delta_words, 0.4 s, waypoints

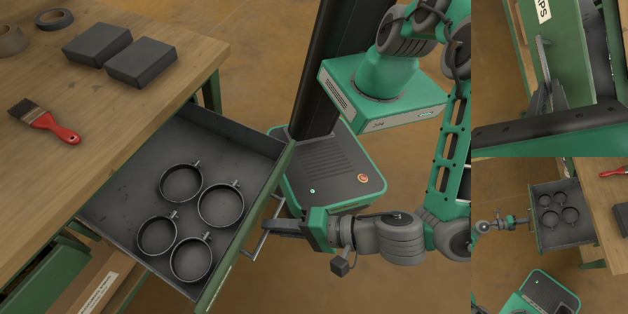R 72 575 178, -81 53 24, -47 -84 27, 11. Camera 629, -1 83 55, 100 2 0

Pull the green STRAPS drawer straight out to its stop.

R right 16 down 1 near 8 ccw 1 tipright 1 close 11
